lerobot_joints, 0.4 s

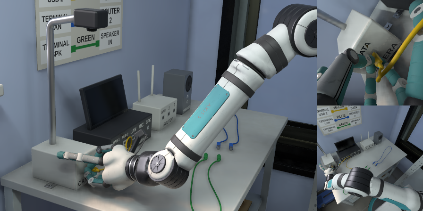R joints -45 60 83 -110 54 -20, 722 388 904, 94 -14 -30, -24 32 -92, 2, tips 0 1 139, 89 -29 145, 6 15 148, -4 9 144, -89 -29 145. Torso joints 669. Camera 128 1144 1376, 45 -84 -30, -87 -49 5
{"j1.pos": -44.6, "j2.pos": 59.8, "j3.pos": 83.4, "j4.pos": -109.9, "j5.pos": 54.4, "j6.pos": -19.7, "grip.pos": 1, "thumb_x.pos": 0.0, "thumb_y.pos": 0.8, "thumb_z.pos": 139.2, "index_x.pos": 89.4, "index_y.pos": -28.7, "index_z.pos": 144.9, "middle_x.pos": 6.3, "middle_y.pos": 15.2, "middle_z.pos": 148.4, "ring_x.pos": -4.3, "ring_y.pos": 8.5, "ring_z.pos": 144.5, "little_x.pos": -89.0, "little_y.pos": -28.9, "little_z.pos": 144.7, "t1.pos": 668.9}

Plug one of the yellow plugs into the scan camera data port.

{"j1.pos": -45.2, "j2.pos": 60.1, "j3.pos": 83.3, "j4.pos": -109.5, "j5.pos": 56.1, "j6.pos": -19.1, "grip.pos": 0, "thumb_x.pos": 0.0, "thumb_y.pos": 4.6, "thumb_z.pos": 135.3, "index_x.pos": 95.4, "index_y.pos": -30.7, "index_z.pos": 141.9, "middle_x.pos": -3.8, "middle_y.pos": -3.8, "middle_z.pos": 135.4, "ring_x.pos": 2.4, "ring_y.pos": -3.8, "ring_z.pos": 135.7, "little_x.pos": -95.0, "little_y.pos": -30.9, "little_z.pos": 141.7, "t1.pos": 669.1}
